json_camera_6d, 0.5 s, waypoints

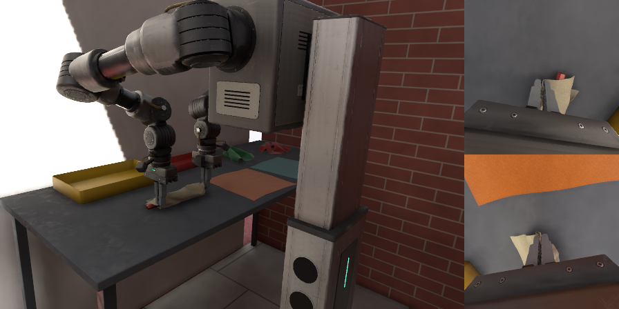R -98 109 1216, -5 97 25, 76 19 -62, 4. L -229 148 1040, -4 97 25, -76 -19 62, 6. Base. Camera 448, 4 -97 -25
{"right": {"position": [-0.098, 0.109, 1.216], "rotation": [0.646, -0.159, 0.747, 0.762, 0.194, -0.618], "gripper": 0.004}, "left": {"position": [-0.229, 0.148, 1.040], "rotation": [-0.645, 0.163, -0.746, -0.763, -0.193, 0.617], "gripper": 0.006}, "base": [0.000, 0.000, 0.000]}

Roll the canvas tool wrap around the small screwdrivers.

{"right": {"position": [-0.094, 0.124, 1.215], "rotation": [0.645, -0.159, 0.747, 0.763, 0.193, -0.617], "gripper": 0.002}, "left": {"position": [-0.222, 0.163, 1.036], "rotation": [-0.645, 0.163, -0.746, -0.763, -0.193, 0.617], "gripper": 0.005}, "base": [0.000, 0.000, 0.000]}
